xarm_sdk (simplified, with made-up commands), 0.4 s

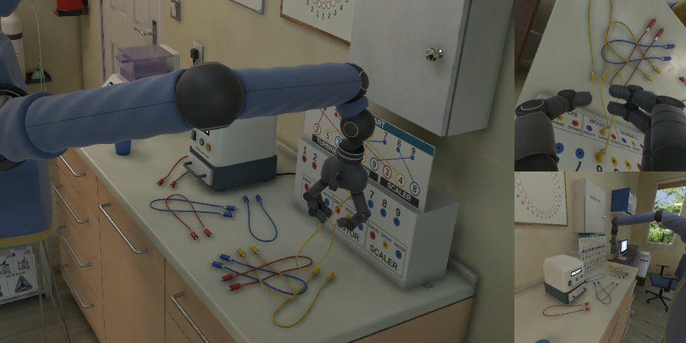R 795 -438 1073, -7 12 -99, -63 76 13, 24, tips 0 -24 159, 15 22 161, -15 22 160. Base. Camera 78 -1747 1909, 33 84 -44, 94 -34 5
arm.set_servo_cartesian([794.6, -438.4, 1072.7, 172.4, 1.3, -140.6])
arm.set_gripper_position(135)
arm.move_thumb(0.0, -24.2, 158.7)
arm.move_index(15.2, 22.3, 160.6)
arm.move_middle(-15.2, 22.5, 160.2)
base.move(0.0, 0.0, 0.0)

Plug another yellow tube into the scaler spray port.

arm.set_servo_cartesian([778.9, -465.9, 1029.5, 170.2, 0.2, -133.5])
arm.set_gripper_position(136)
arm.move_thumb(0.0, -24.4, 158.8)
arm.move_index(15.2, 22.4, 160.6)
arm.move_middle(-15.2, 23.0, 160.1)
base.move(0.0, -0.1, 0.0)
